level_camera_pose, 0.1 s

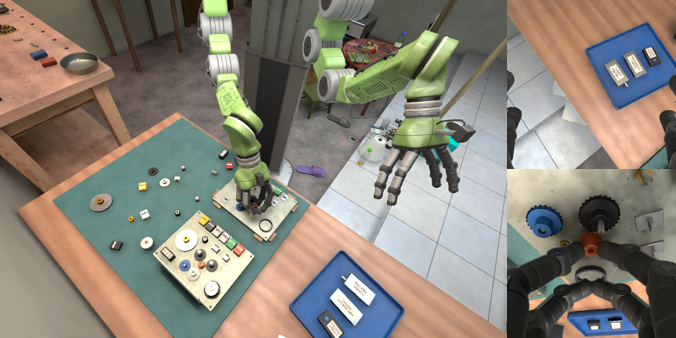R 60 623 333, 22 91 -36, 85 0 52, 8, tips 18 -12 147, 18 12 147, -18 7 144, -18 -6 144. L 368 398 265, 15 77 -62, -97 0 -24, 126, tips 18 74 147, 18 -74 147, -18 -74 147, -18 74 147. Base. Camera 1518, 6 80 60, 100 -8 0
R515656333522591464585500552008t500500500i500500500m500500500r500500500 L592600316515577438403500476126t500500500i500500500m500500500r500500500 B500500500

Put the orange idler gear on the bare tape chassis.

R515657333522591464585500552000t500509496i500486494m500495498r500504498
